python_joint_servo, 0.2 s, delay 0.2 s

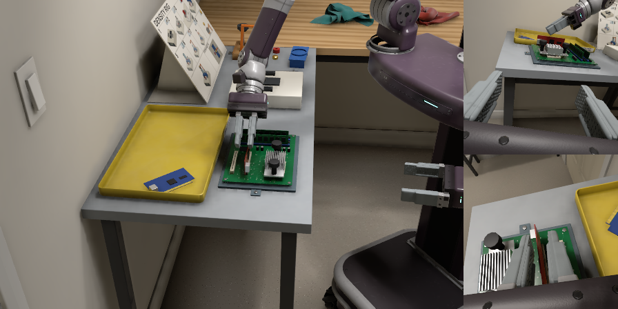R joints 8 37 33 84 95 44 34, 568 -106 893, 47 63 -62, 80 -60 -1, 20. L joints 59 62 32 116 -101 -79 149, 315 194 874, 70 -71 -7, -71 -70 -2, 94. Torso joints 688. Base. Camera 1089 895 1609, -36 -75 -55, -89 46 -3
right.servo_j([0.146, 0.648, 0.573, 1.468, 1.664, 0.774, 0.593])
right.gripper.move(0.020)
left.servo_j([1.030, 1.074, 0.560, 2.032, -1.756, -1.385, 2.601])
left.gripper.move(0.094)
torso.move(0.688)
base.move(0.000, 0.000, 0.000)

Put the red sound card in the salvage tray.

right.servo_j([0.143, 0.708, 0.607, 1.426, 1.695, 0.779, 0.517])
left.servo_j([1.031, 1.074, 0.560, 2.032, -1.756, -1.385, 2.600])
base.move(0.000, 0.000, 0.001)
